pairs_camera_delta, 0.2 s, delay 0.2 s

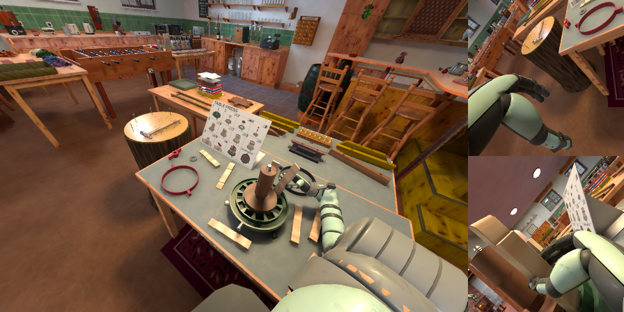R 206 104 635, -89 8 -45, -38 -67 63, 25, tips 12 18 104, 20 55 105, 5 56 105. L -548 209 317, -7 75 66, 11 66 -74, 66, tips 13 0 104, 20 -78 106, 5 -79 105. Base. Head -36 36. Camera 625, 7 -75 -65

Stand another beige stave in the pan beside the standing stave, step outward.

R: position x=-17 y=+3 z=+7 rotation rx=-0.8 ry=+6.3 rz=-7.4 grip=-15 thumb thumb_x=+3 thumb_y=+23 thumb_z=-7 index index_x=-2 index_y=-12 index_z=-4 middle middle_x=+0 middle_y=-10 middle_z=-4 | L: position x=+0 y=+0 z=+0 grip=+1 thumb thumb_x=+0 thumb_y=+0 thumb_z=+0 index index_x=+0 index_y=-1 index_z=+0 middle middle_x=+0 middle_y=+0 middle_z=+0 | base forward=+0 left=+0 turn_left=+0.0
